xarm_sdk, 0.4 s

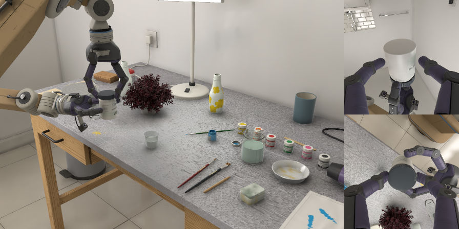R 462 -135 215, 1 0 -100, -56 83 -1, 40, tips 0 -28 145, 0 29 146. L 462 -128 178, 26 -95 19, 96 27 2, 57, tips 0 37 146, 0 -37 147. Camera -81 -949 589, 63 65 -42, 71 -70 -1
right.set_servo_cartesian([461.9, -134.8, 215.0, -179.6, 0.1, -146.1])
right.set_gripper_position(272)
right.move_thumb(0.0, -27.7, 145.5)
right.move_index(0.0, 29.3, 146.3)
left.set_servo_cartesian([462.0, -128.2, 177.7, 7.4, 78.9, -67.1])
left.set_gripper_position(387)
left.move_thumb(0.0, 37.4, 146.2)
left.move_index(0.0, -36.6, 146.7)

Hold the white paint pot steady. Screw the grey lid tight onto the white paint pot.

right.set_servo_cartesian([462.3, -134.5, 215.1, -179.3, 0.4, -134.8])
right.set_gripper_position(175)
right.move_thumb(0.0, -2.9, 136.2)
right.move_index(0.0, -8.9, 130.4)
left.set_servo_cartesian([461.4, -128.0, 184.7, 2.8, 79.0, -71.7])
left.move_index(0.0, -36.5, 146.8)
